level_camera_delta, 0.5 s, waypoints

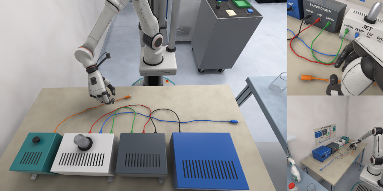R -224 667 471, 36 93 1, 4 0 -100, 10, tips 24 44 155, 25 89 157, 9 62 105, -14 57 94, -30 55 85. Base. Camera 1564, -5 81 58, 100 6 0

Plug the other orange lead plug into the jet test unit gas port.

R557518542501466498500t500500500i501500500m500500500r500500499l500500500 B500500500
